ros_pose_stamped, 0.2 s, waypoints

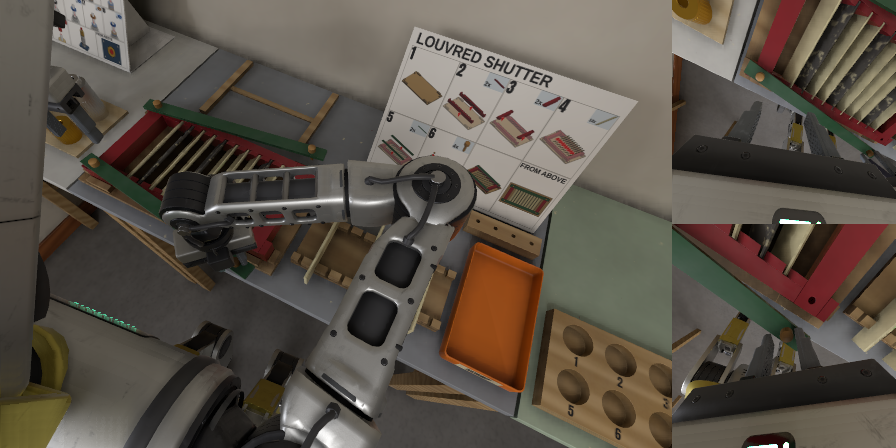R 262 -1 933, 0 0 -100, 63 -78 0, 30. L 354 322 1043, 0 0 -100, 16 -99 0, 60. Base. Camera 127 -220 1486, 45 11 -89, 34 -94 6
right_pose: {position: {x: 0.2619, y: -0.0013, z: 0.9330}, orientation: {x: 0.942, y: 0.335, z: -0.002, w: 0.002}}
right_gripper: {position: 0.0304}
left_pose: {position: {x: 0.3537, y: 0.3224, z: 1.0435}, orientation: {x: 0.997, y: 0.081, z: 0.001, w: 0.002}}
left_gripper: {position: 0.0598}
base: {forward: 0.0000, left: 0.0000, turn_left: 0.000}

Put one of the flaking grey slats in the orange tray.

right_pose: {position: {x: 0.2640, y: -0.0017, z: 0.9520}, orientation: {x: 0.943, y: 0.333, z: -0.003, w: -0.002}}
left_pose: {position: {x: 0.3536, y: 0.3222, z: 1.0430}, orientation: {x: 0.997, y: 0.081, z: 0.001, w: 0.001}}
base: {forward: -0.0002, left: -0.0001, turn_left: 0.000}
